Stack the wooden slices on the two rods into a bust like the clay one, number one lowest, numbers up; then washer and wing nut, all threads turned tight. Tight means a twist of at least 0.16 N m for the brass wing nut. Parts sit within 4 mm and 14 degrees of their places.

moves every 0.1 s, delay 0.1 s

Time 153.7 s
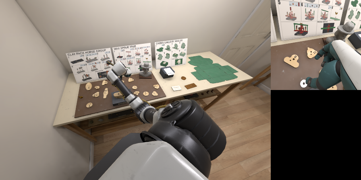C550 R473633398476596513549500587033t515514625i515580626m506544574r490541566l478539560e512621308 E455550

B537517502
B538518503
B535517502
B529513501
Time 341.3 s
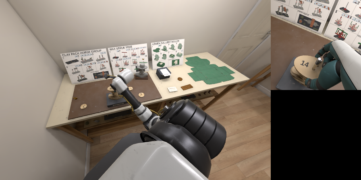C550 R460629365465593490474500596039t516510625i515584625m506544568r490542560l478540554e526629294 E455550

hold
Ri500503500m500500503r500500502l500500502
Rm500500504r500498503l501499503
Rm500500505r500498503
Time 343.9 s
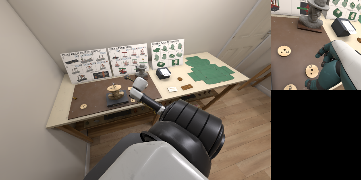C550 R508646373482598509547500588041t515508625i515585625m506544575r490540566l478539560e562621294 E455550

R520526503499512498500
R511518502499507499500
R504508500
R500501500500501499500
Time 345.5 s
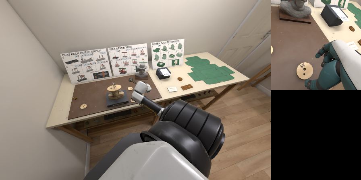C550 R515656375486598510560500580041t515508625i515585625m506544575r490540566l478539560e562622291 E455550

R492522503
R495518501
R498515500
R499512499
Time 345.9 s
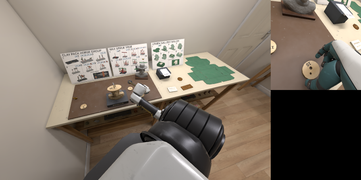C550 R513664376486599510560500580040t515509624i515585625m506544575r490540566l478539560e556626289 E455550

R500506499
hold
hold
hold
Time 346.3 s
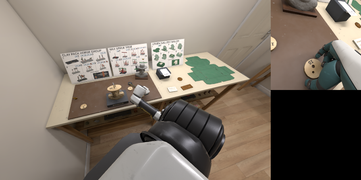C550 R513667376486598510560500580040t515509624i515585625m506544575r490540566l478539560e556626288 E455550

Rt500504500i500495500
hold
Ri500495500
Rt499504500i500495500
R499500500i500495500
Rt499499500i500495500
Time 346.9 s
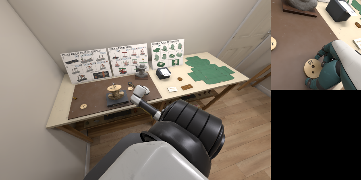C550 R513667376486598510560500580034t515511625i515577625m506544575r490540566l478539560e556626288 E455550

Rt500499500i500495500
Rt500501500i500499500
Rt500506499i500495499m500500499r500500499l500500499
Rt500511499i501492499m500500497r500500497l501500497
Rt500513499i501490498
Rm500500497r500500497
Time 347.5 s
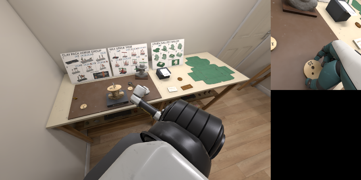C550 R513667376486598510560500580032t515512624i515574625m506544573r490540565l479539558e556626288 E455550

R499495500t500514499i501489498m500500497r500500497l501500497
R499487500m500500497
R499481501500496500500m500500497r500500497
R498481502500490500500i501488498m500500497r500500497l500500498
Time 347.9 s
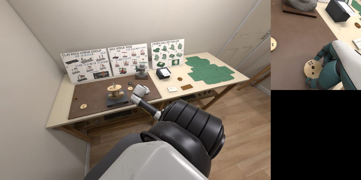C550 R513665376486599510560500580031t515513624i515574625m506544570r490540562l479539555e556626289 E455550

R497485503500484500500
R496489503500481500500m500500497r500501497l500500498
R496492504500480500500
R496494504500479500500m500500497l500501498
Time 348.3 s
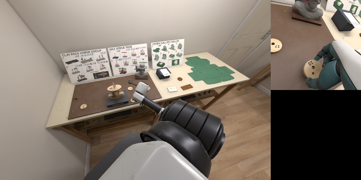C550 R513660377485599507544500590031t515513624i515574625m506544566r490540559l479539553e565621292 E455550

R496495504500479500500
R496495503500480500500m500501498r499501499
R495495504500480501500
R495496504500480501500l500501499
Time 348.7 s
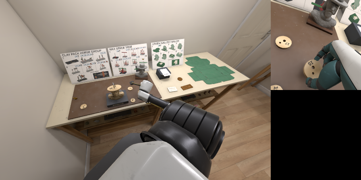C550 R511658379483599502513500599031t515513624i515574625m506544563r490541557l479540552e577609299 E455550

R495496504500480500500r500502499
R495496503500480500500
R494495504500480500500
R494495503500480500500
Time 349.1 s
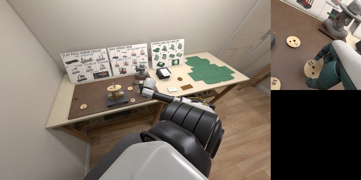C550 R510657380483598497485500599031t515513624i515574625m506545563r490543556l478541551e583599305 E455550

R493495504500480500500
R493495503500480500500
R492494503500480500500
R492492502500480500500
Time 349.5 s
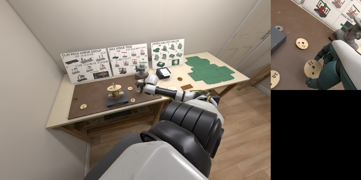C550 R508655382484599493461500592031t515513624i515574625m506545563r490543556l478541551e584593309 E455550

R491491502500480500500
R489490501500480500500
R486487500499480500500
R484483498499480500500
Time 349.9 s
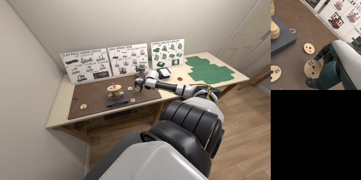C550 R504652382487599489435500576031t515513624i515574625m506545563r490543556l478541551e583588315 E455550

R484481497500482500500
R485481495500485500500
R488485495500490500500
hold
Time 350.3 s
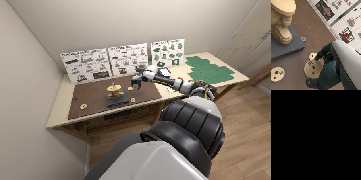C550 R498645381490598486419500559031t515513624i515574625m506545563r490543556l478541551e580588319 E455550

hold
hold
hold
hold
B501497504
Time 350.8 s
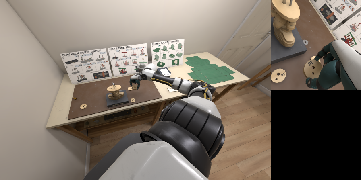C550 R497644381490598486418500557031t515513624i515574625m506545563r490543556l478541551e579588319 E455550

B502489515
B505479530
B508468544
B510460555
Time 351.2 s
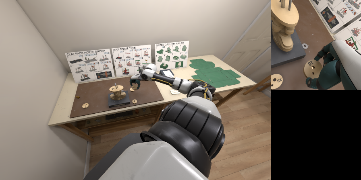C550 R498644382490599486418500557031t515513624i515574625m506545563r490543556l478541551e580588321 E455550

B512456562
B512455564
B512456562
B510462554
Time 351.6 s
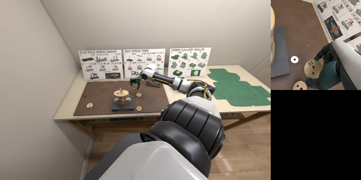C550 R497645381490598485418500557031t515513624i515574625m506545563r490543556l478541551e578588318 E455550

B508469544
B505480529
B502490514
hold
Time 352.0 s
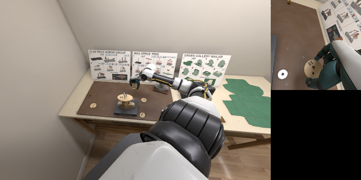C551 R496645379490598485418500557031t515513624i515574625m506545563r490543556l478541551e579588317 E455550

hold
hold
hold
hold
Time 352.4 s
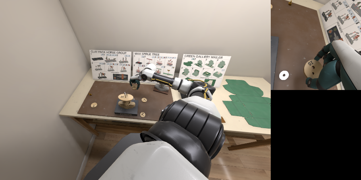C550 R497644381490598486418500557031t515513624i515574625m506545563r490543556l478541551e580588319 E455550

hold
hold
hold
R492488494500495500500
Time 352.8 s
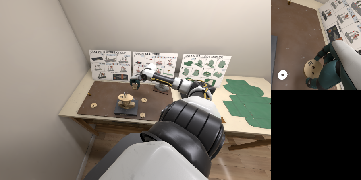C550 R497644381490598486418500557031t515513624i515574625m506545563r490543556l478541551e579588319 E455550

R486478491500490500500
R481467487500485500500
R480463483500482500500
R482463481500480500500
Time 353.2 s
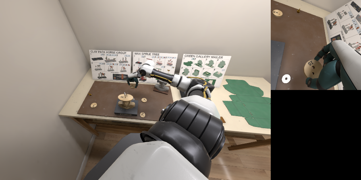C550 R491634376493598484409500541031t515513624i515574625m506545563r490543556l478541551e578585322 E455550

R487467481500480500500
R490471482500480500500
R492475483500480500500
R492478484499481500500
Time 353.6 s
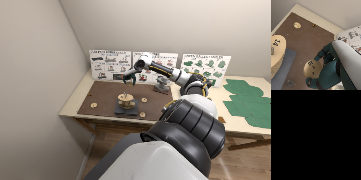C550 R487622369497599484401500514031t515513624i515574625m506545563r490543556l478541551e574583326 E455550

R492479483499480500500
R492481483500480500500
R492482481500480500500
R491484480500481499500
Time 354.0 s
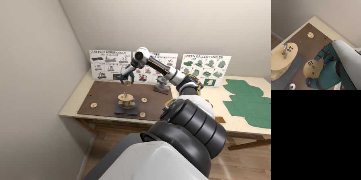C550 R485615363501599484400500490031t515513624i515574625m506545563r490543556l478541551e569587328 E455550

R490485479499481499500
R488487478499481500500
R487488477500481500500
R488491479500484500500
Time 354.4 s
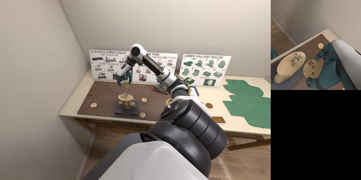C550 R481610355506599484407500464031t515513624i515574625m506545563r490543556l478541551e558594330 E455550

R490494483500488500500
R495496490
R498498495500498499500
hold
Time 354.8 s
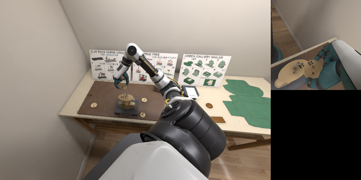C550 R478608350508599486413500451031t515513624i515574625m506545563r490543556l478541551e549599330 E455550

hold
hold
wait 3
R500498498
hold
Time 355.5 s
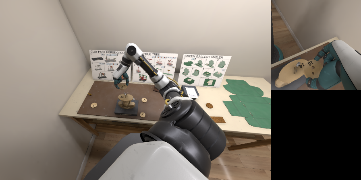C550 R478609350509599485413500451031t515513624i515574625m506545563r490543556l478541551e549599330 E455550

hold
hold
R503499490500499500500
R507501481
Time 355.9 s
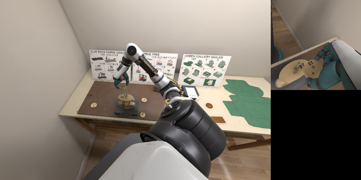C550 R479609349509599485413500451031t515513624i515574625m506545563r490543556l478541551e550599329 E455550

R509503477500498501500
R508506480
R504506488
R501504495
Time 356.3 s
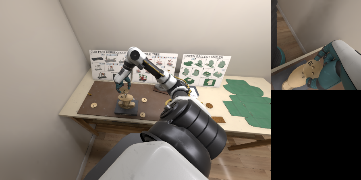C550 R481611342508599486414500450031t515513624i515574625m506545563r490543556l478541551e560595328 E455550

R499503499
R498503499
R499503499
R499502499
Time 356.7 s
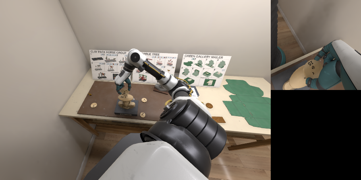C550 R482612341508599485414500450031t515513624i515574625m506545563r490543556l478541551e561595327 E455550

hold
hold
hold
R499503499499500499500
